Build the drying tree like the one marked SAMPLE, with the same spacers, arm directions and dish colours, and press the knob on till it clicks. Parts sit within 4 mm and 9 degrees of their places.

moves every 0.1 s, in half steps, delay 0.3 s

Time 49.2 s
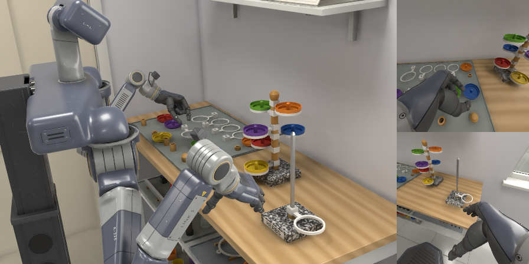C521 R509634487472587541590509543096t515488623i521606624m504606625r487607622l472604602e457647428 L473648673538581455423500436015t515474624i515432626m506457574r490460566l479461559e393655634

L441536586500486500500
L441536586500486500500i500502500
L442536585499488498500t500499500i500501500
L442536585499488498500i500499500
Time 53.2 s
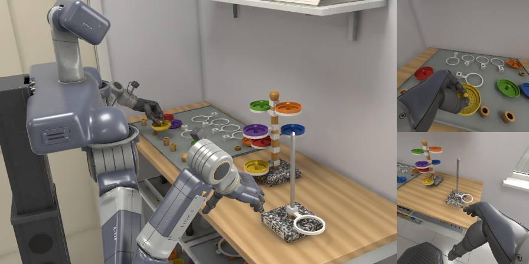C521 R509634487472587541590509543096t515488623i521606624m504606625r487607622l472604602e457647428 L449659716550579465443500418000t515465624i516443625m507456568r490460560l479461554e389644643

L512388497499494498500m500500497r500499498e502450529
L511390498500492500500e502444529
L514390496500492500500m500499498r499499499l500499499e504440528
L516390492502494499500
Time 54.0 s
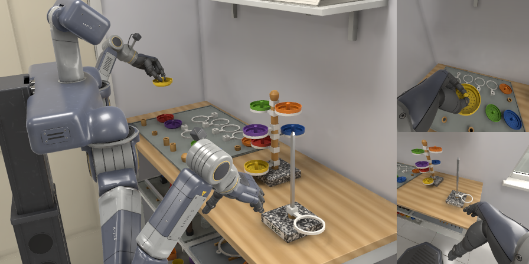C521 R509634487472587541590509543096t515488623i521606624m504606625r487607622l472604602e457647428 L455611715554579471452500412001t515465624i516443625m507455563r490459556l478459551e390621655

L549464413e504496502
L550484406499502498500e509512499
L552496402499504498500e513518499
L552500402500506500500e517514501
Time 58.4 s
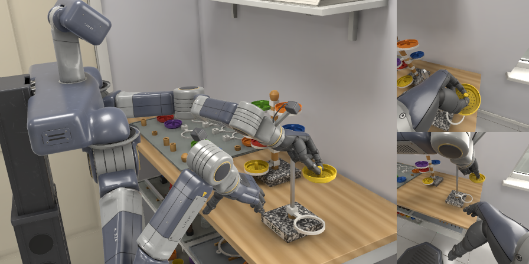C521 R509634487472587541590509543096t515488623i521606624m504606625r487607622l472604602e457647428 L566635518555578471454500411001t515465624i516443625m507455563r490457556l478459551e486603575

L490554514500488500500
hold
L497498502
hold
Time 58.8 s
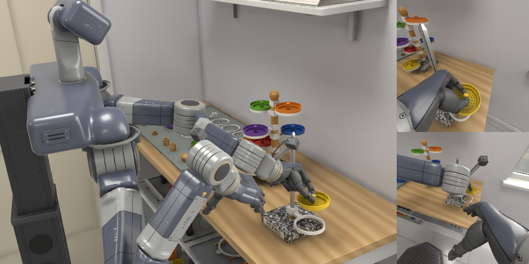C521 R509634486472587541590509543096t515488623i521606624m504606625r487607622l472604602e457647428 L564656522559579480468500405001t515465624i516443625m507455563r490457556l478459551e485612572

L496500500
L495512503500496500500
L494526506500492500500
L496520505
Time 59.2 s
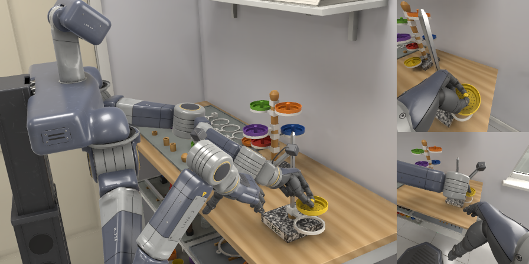C521 R509634486472587541590509543096t515488623i521606624m504606625r487607622l472604602e457647428 L564656522559579481468500405001t515465624i516443625m507455563r490457556l478459551e484612572

L498508504500498500500
Lt502486496
hold
hold
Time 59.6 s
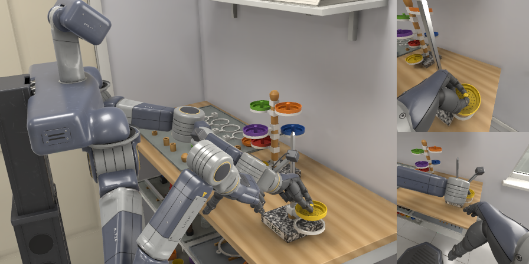C521 R509634486472587541590509543096t515488623i521606624m504606625r487607622l472604602e457647428 L564660523559579483472500404001t515465624i516443625m507455563r490457556l478459551e484614570

hold
L497498502
L496498505
hold
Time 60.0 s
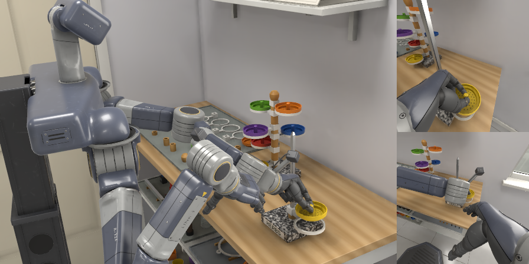C521 R509634486472587541590509543096t515488623i521606624m504606625r487607622l472604602e457647428 L564661523559579483472500404001t516465624i516443625m507455563r490457556l478459551e484614570

hold
L497498502
hold
hold
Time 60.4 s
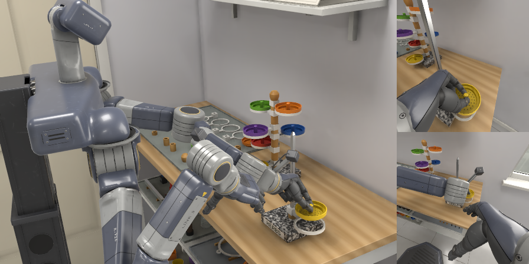C521 R509634486472587541590509543096t515488623i521606624m504606625r487607622l472604602e457647428 L564661523559579483472500404001t516465624i516443625m507455563r490457556l478459551e484614571

L498502501503500508500
L500510500505500516500
L502522499504500514500
L500534500
L497534502
L497526502500500500500
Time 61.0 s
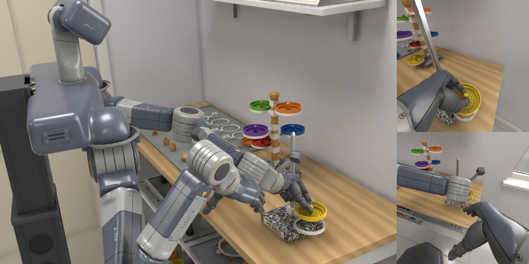C521 R509634487472587541590509543096t515488623i521606624m504606625r487607622l472604602e457647428 L564663523553583485472500404001t516465624i516443625m507455563r490457556l478459551e483614567

L497512502
hold
hold
hold
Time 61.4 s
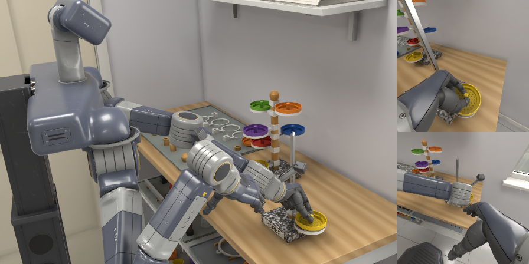C521 R509634487472587541590509543096t515488623i521606624m504606625r487607622l472604602e457647428 L564669523552584485472501404001t516465624i516443625m507455563r490457556l478459551e482617565

Lt501490497i502510497
L497496502t500496499i500503499
L498494501t500501500i500499500
L497490502t500502500i500498500
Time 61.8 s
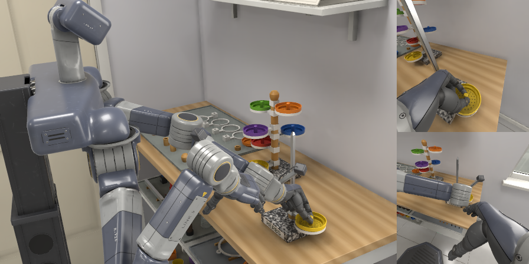C521 R509634486472587541590509543096t515488623i521606624m504606625r487607622l472604602e457647428 L564670523552584485472500404001t516465624i516443625m507455563r490457556l478459551e482617565

L489468502t500503500i500497500
L482442502497502499500t500504500i499496500e515468524
L479418489492504498500t500504500i499495500m500501505r500502504l500500503
L476406477486508497500m500501504r500501504l500501503
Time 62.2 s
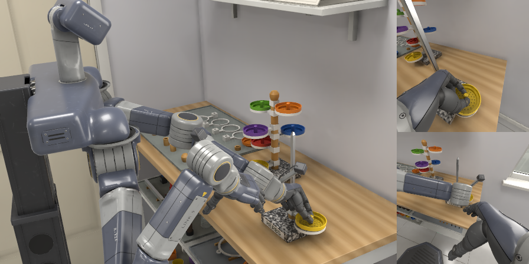C521 R509634486472587541590509543096t515488623i521606624m504606625r487607622l472604602e457647428 L564668523552584485472500404004t516467624i516441625m507455563r490457556l478459551e483616567

L476400465482510494500i500497500m500501508r500502507l501502506
L478400464481510493500t499501500r500501504
L477400467482510494500m500499504r500500503l500500503e505460511
L474400474482510497500m499500502r500500502l500500502e503458517
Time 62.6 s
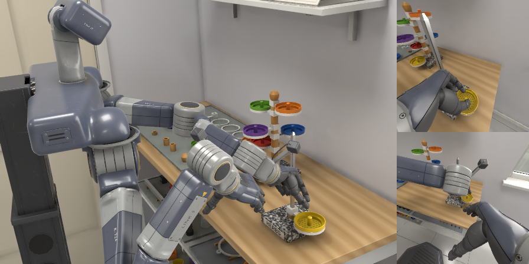C521 R509634487472587541590509543096t515488623i521606624m504606625r487607622l472604602e457647428 L559650519553582477468494406010t516471624i515436625m507456567r490458559l478459554e485608573

L463404497485512498500m499500502r500500502l500500502e504464537
L454412524488514500500r500500502e505468561
L447434554497516502500m500500502r500500502
L443456578502514503500t500501500i499499500r500501501
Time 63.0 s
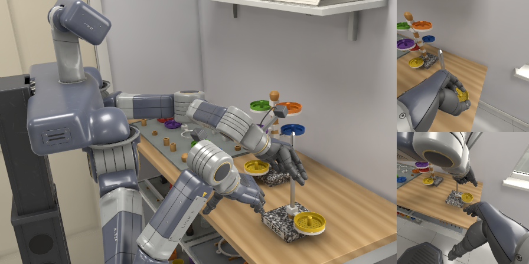C521 R509634486472587541590509543096t515488623i521606624m504606625r487607622l472604602e457647428 L554628512553576462460483410011t515472624i515434625m506457572r490459564l478461558e486599578

L442480592508512505500e491500595
L445492598510512505500t500501500i500499500e485502597
L447498597511512507500e478502594
L447496597511512507500t500501500e469488597
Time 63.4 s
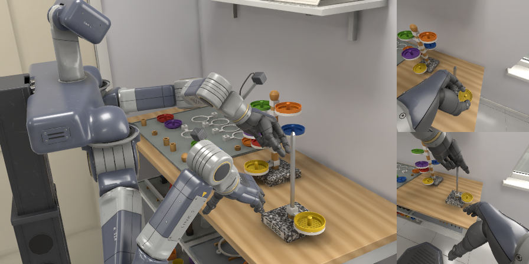C521 R509634487472587541590509543096t515488623i521606624m504606625r487607622l472604602e457647428 L543615525548576455451480415012t515472624i515434625m506457574r490460566l478461559e486597597

L448498598513512506500e454462604
L448496598513510506500e439440606
L446500599513510506500e434462598
L445498598512510504500t500501500i499499500e433492589
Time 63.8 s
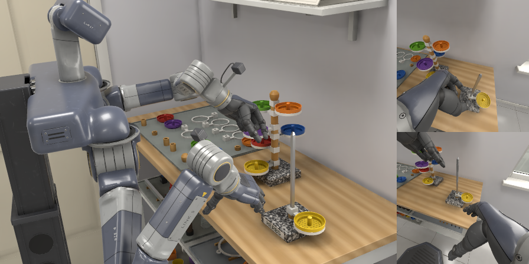C521 R509634486472587541590509543096t515488623i521606624m504606625r487607622l472604602e457647428 L532614545541581458444486418013t515473624i515433626m506457574r490460566l478461559e479593619

L447496597512510504500e422490586
L447496597512510504500i500499500e407478581
L447496597512510504500e403494575
L446496595512510504500t500501500i500499500e401516568
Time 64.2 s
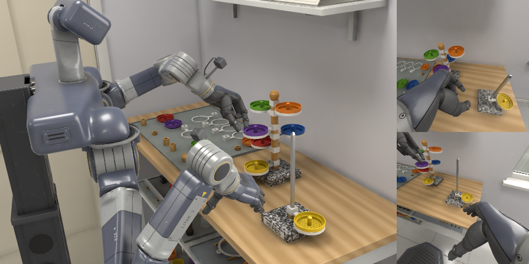C521 R509634487472587541590509543096t515488623i521606624m504606625r487607622l472604602e457647428 L520614567535586463438491422014t515474624i515433626m506457574r490460566l478461559e463587639

L447498597512510504500e398524556
L447498597514510503500
L447498597514510503500
L446496595513510502500i500499500
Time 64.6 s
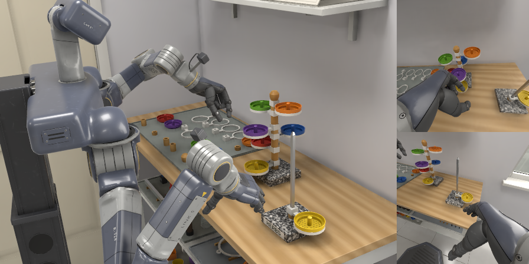C521 R509634487472587541590509543096t515488623i521606624m504606625r487607622l472604602e457647428 L509614588530590468433496426015t514475624i515432626m506457575r490460566l478461559e441589654

L448496594513508502500e388540518
L448496594513508502500t501501500i500499500e391542507
L446496595514510503500e395546497
L447498597513510502500i500499500e400550487
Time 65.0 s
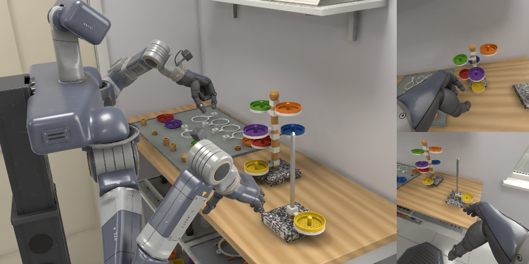C521 R509634487472587541590509543096t515488623i521606624m504606625r487607622l472604602e457647428 L497613609527593475427502431016t514475624i515431626m506457575r490460566l478461559e416598661

L449498595513508502500t500501500e408546482
L448498594514508500500
L445496593514508500500
L446498595513508502500t500501500i500499500
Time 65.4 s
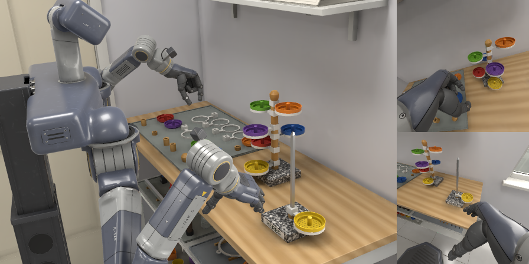C521 R509634487472587541590509543096t515488623i521606624m504606625r487607622l472604602e457647428 L486613630524595482423507437017t515476624i515430626m506457575r490460566l478461559e394609659

L448506594510508501500e450536470
L449514593509508499500t500501500e465546470
L451526592506506499500e488566472
L453540588502506499500t500501500i499499500e502572473
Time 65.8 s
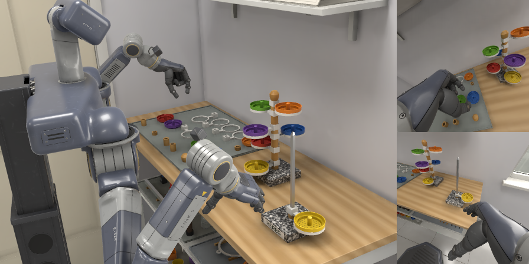C521 R509634487472587541590509543096t515488623i521606624m504606625r487607622l472604602e457647428 L475613651523597489419513442018t515477624i516430626m506457575r490460566l478461559e381618652

L457556583497504499500e514570473
L463568577493504500500e516564473
L470578568488502500500
L472584562486500500500
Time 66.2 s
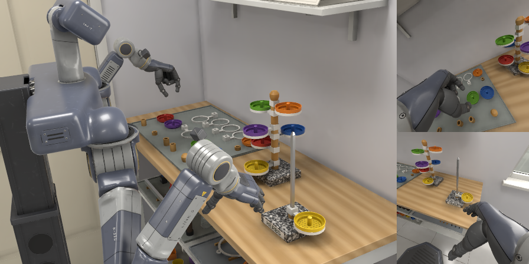C521 R509634487472587541590509543096t515488623i521606624m504606625r487607622l472604602e457647428 L465620671524597490417515446020t515477624i515429626m506457575r490460566l478461559e380633646

L473588559485500498500
L475590558483500499500
L477592557483500499500
L477590557483498499500t500501500i500499500e509506499
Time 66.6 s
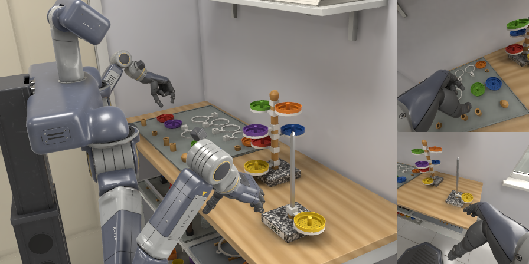C521 R509634487472587541590509543096t515488623i521606624m504606625r487607622l472604602e457647428 L458638686524595480416510446020t515478624i515429626m506457575r490460566l478461559e383643641

L477584554485498498500e509498506
L478576549487498498500
L482556535490498499500
L489534521
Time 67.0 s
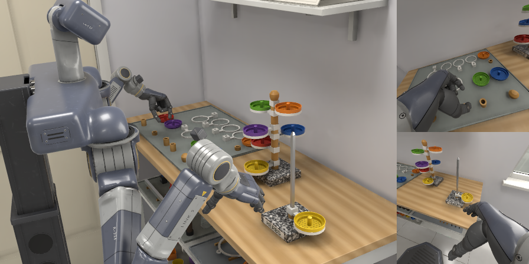C521 R509634487472587541590509543096t515488623i521606624m504606625r487607622l472604602e457647428 L453658699525591467416503445021t515478624i515428626m506457575r490460566l478461559e385644641

L495516510498500501500
L498506504
L497500499500500500500
hold
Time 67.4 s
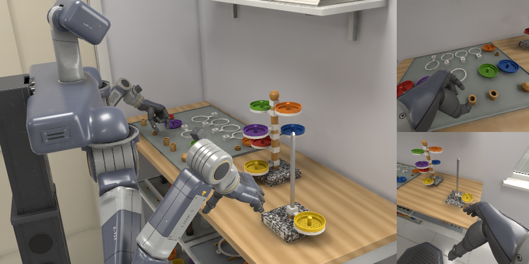C521 R509634487472587541590509543096t515488623i521606624m504606625r487607622l472604602e457647428 L451669705526588461417500445021t515478624i515428626m506457575r490460566l478461559e388643643

hold
hold
hold
hold
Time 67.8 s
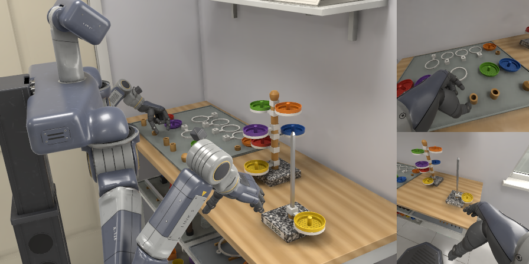C521 R509634487472587541590509543096t515488623i521606624m504606625r487607622l472604602e457647428 L450669706526588461417500445021t515478624i515428626m506457575r490460566l478461559e388643643

L501498497
L500498496
L500498496
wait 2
L505514490
L512528481
